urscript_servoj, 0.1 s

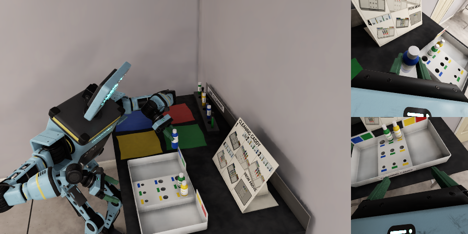R joints 128 87 -83 136 -91 50 -166, 468 -272 153, 61 48 -64, 62 -78 0, 110. L joints 121 49 -68 133 -129 90 -110, 532 167 201, 81 -12 -57, -15 -99 -1, 35. Torso joints 340. Base. Camera 1243 -1085 1216, -42 74 -53, 88 48 -2
servoj([2.2300, 1.5148, -1.4399, 2.3657, -1.5946, 0.8696, -2.8919]) # right
rq_move(0) # right
servoj([2.1127, 0.8491, -1.1912, 2.3237, -2.2445, 1.5625, -1.9195]) # left
rq_move(175) # left
set_torso([0.340])
set_base([0.000, 0.000, 0.0000])

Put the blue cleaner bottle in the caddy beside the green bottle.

servoj([2.2286, 1.5138, -1.4411, 2.3681, -1.5989, 0.8684, -2.8883]) # right
servoj([2.1251, 0.8042, -1.2112, 2.3152, -2.2525, 1.5669, -1.9009]) # left
rq_move(255) # left
set_torso([0.341])
set_base([0.000, 0.000, 0.0003])
